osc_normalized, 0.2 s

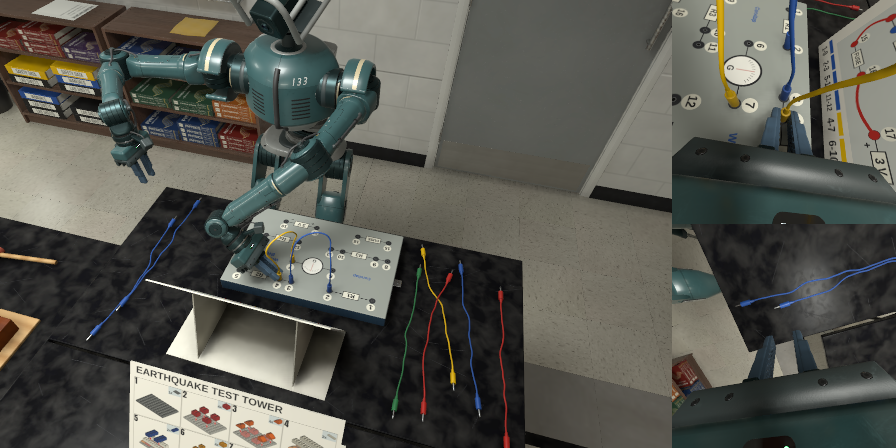R 362 -340 990, 1 15 -99, 100 -8 0, 26. L 506 104 862, 8 75 -66, 100 -10 1, 12. Base. Camera 1206 442 1883, -66 -16 -73, -26 97 2

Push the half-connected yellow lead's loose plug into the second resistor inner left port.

[0.000, 0.000, 0.000, 0.000, 0.000, 0.000, 0.53, -0.004, -0.003, 0.000, 0.000, 0.000, 0.000, 0.61, 0.000, 0.000, 0.000]
